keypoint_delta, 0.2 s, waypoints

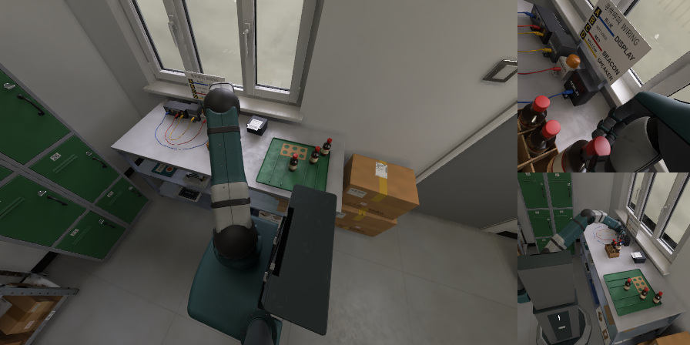R -174 647 839, 0 100 0, -14 0 99, 19, tips 15 29 124, 24 63 126, 6 63 125. Base. Head -72 54. Camera 1606, 0 81 58, 100 0 0

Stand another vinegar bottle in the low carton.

R499512500498500515502500485t502523492i499488496m500489495 B500500500
